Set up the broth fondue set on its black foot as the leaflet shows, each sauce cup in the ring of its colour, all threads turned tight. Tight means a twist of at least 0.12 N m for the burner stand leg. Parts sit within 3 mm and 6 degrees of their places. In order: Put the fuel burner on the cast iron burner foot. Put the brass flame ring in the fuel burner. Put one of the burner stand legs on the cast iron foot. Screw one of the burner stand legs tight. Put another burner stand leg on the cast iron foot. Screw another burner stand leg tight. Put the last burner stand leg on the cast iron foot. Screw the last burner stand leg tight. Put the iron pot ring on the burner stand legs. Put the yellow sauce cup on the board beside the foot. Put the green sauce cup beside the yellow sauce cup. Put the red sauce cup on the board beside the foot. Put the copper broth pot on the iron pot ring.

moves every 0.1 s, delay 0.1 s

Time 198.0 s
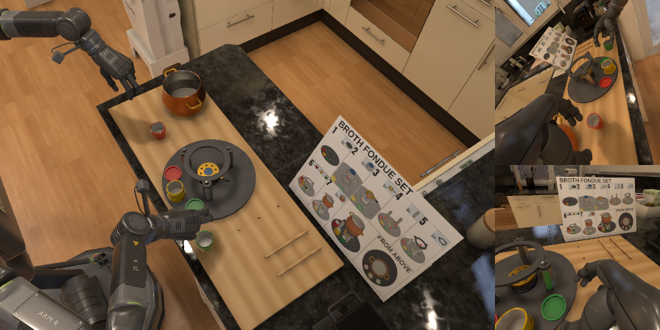C557 R461743365499582557600500502065t515507624i524587626m506587626r490540566l479540560e439680262 L403719459505600499411505545046t515484624i524422626m507423625r490460566l478461559e304682482

R520501466501495500500
R514500476500497500500
R508499487
R503499495
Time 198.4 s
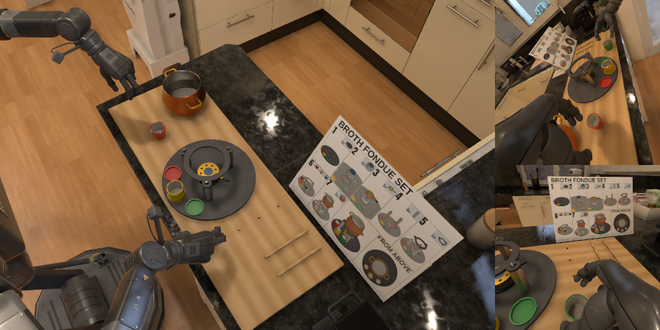C557 R468743354496582557600500507065t515507624i524587626m506587626r490540566l479540560e431679252 L403719458505600499411505545046t515484624i524422626m507423625r490460566l478461559e304682482

R500500500500500500500
hold
R499499500
R499500500
R499506500
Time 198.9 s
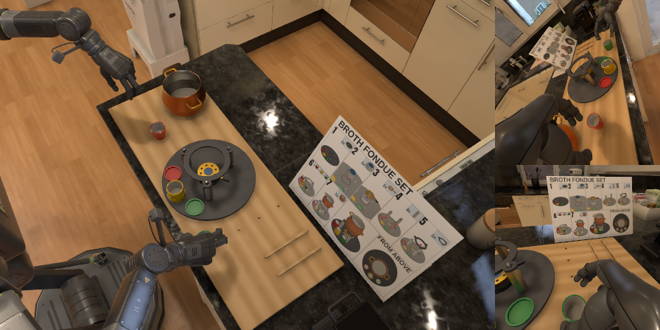C557 R468743354496582557600500507065t515507624i524587626m506587626r490540566l479540560e431679252 L403719459505600499411505545046t515484624i524422626m507423625r490460566l478461559e304681482

R500514500e505500505
R500519500
R501520500t500503500i500498500m500497500
R500518499t500509500i500492500m500492500
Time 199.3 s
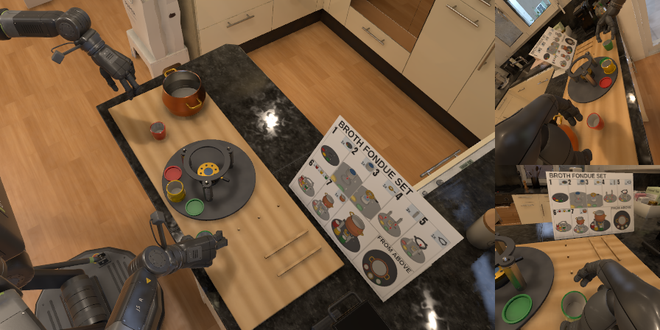C557 R468749354496582557600500507065t515507624i524587626m506587626r490540566l479540560e433680254 L403719459505600499411505545046t515484624i524422626m507423625r490460566l478461559e304681482

R499512499t500512500i500489500m500488500
R499505500t500511500i500489500m500490500
Rt500504500i500499500m500498499
R500499500t501510498i500496499m500496498r500500498l500500498
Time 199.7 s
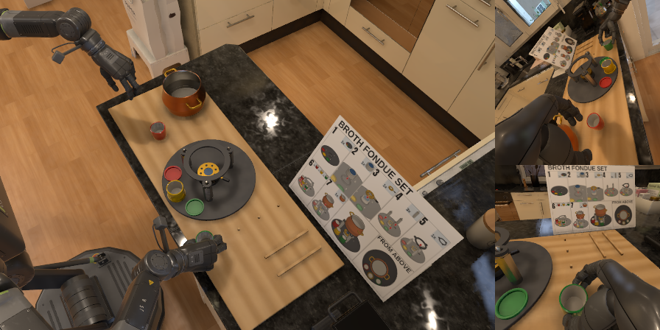C557 R468754354496582557600500507044t515517625i524577626m506576626r490540566l479540560e433682255 L403719459505600499411505545046t515484624i524422626m507423625r490460566l478461559e304681482

Rt501518496i499493498m500492497r500500497
Rt501518496i499490498m500490497l501500497
R499499500t501518497i499489499m500489498r500500497
Ri499489499r500500497l501500498
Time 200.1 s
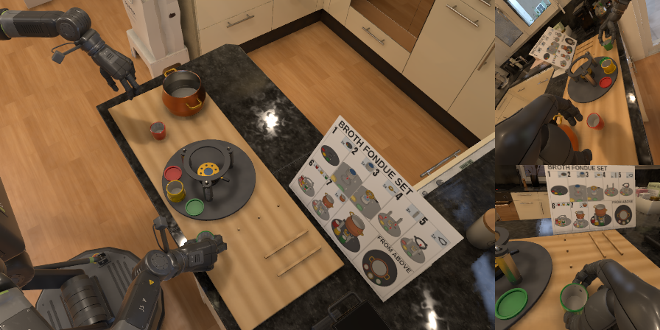C557 R468754354496582557600500507041t515520624i524577625m506576625r490540563l479540557e434682255 L403719459505600499411505545046t515484624i524422626m507423625r490460566l478461559e304681482

Rt501518496l500500498
Ri499491498r500500497l500500498
hold
Rt501516497i499492499m500492498r500501497l500501498
Rl500501498
Rr500501498l500501498
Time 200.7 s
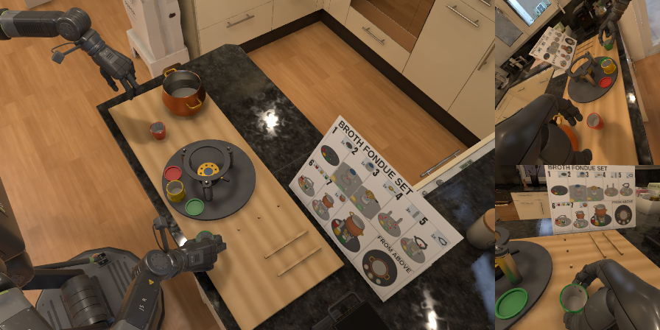C557 R468754354496582557600500507041t515519624i524576625m506575625r490540558l478541553e433682255 L403719459505600499411505545046t515484624i524422626m507423625r490460566l478461559e304681482

Ri499492499r500501498l500501498
Rt501515497
Rm500493498r500501499
Ri499493499r499502499
R498494504
R496484510500501500500
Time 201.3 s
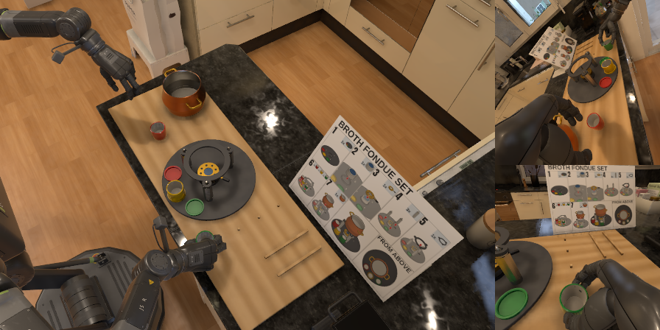C557 R468754354496582557600500506042t515519624i524576625m506575625r490542556l478542551e434682255 L403719459505600499411505545046t515484624i524422626m507423625r490460566l478461559e304681482

R490478523500504500500
R484480539500507500500
R480485551500509500500e533504552
R479487554500510500500e534502563
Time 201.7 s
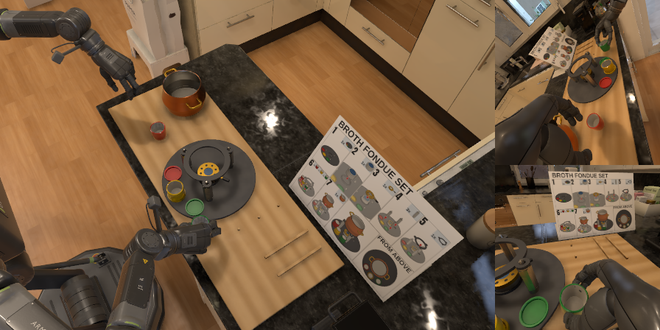C557 R463746368501582557600500498042t515519624i524576625m506575625r490543556l478542551e442682267 L403719458505600499411505545046t515484624i524422626m507423625r490460566l478461559e304681482

R483492545500508499500
R488502529500505500500
R494507512
R497505503500501500500
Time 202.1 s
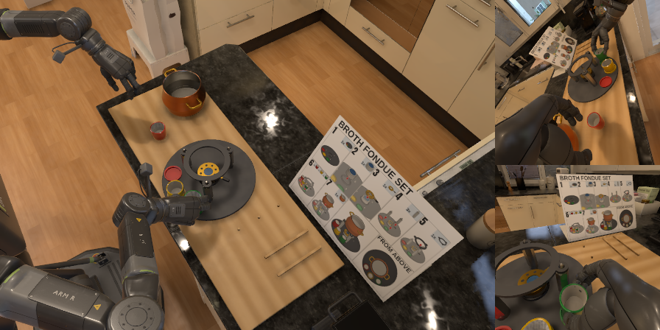C557 R458746382506582557599500490042t515519624i524576625m506575625r490543556l478542551e449684284 L403719459505600499411505545046t515484624i524422626m507423625r490460566l478461559e304682482

hold
hold
hold
R500501498
